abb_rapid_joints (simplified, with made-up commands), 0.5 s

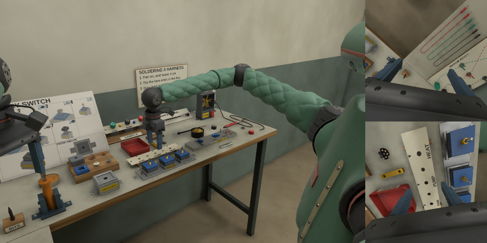R joints 106 54 -105 110 98 -85 -1, 736 -277 67, -1 0 -100, -82 57 1, 70. L joints 117 53 -100 101 108 -98 48, 754 313 262, 0 0 -100, 0 100 0, 110. Torso joints 507. Base. Camera 324 563 535, 30 -88 -37, -95 -32 -1
T_ROB_R: MoveAbsJ [105.9,54.0,-105.2,109.8,97.9,-84.7,-0.9], v10, fine, tool0;
T_ROB_R: g_MoveTo 69.9;
T_ROB_L: MoveAbsJ [117.5,53.3,-100.4,101.4,107.9,-98.1,47.9], v10, fine, tool0;
T_ROB_L: g_MoveTo 110.0;
Set_torso [507.0];
Set_base [0.0,0.0,0.0];

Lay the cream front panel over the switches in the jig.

T_ROB_R: MoveAbsJ [104.6,54.0,-105.5,110.0,96.5,-83.5,-0.6], v20, fine, tool0;
T_ROB_L: MoveAbsJ [117.5,53.2,-100.4,101.3,107.9,-98.1,47.9], v10, fine, tool0;
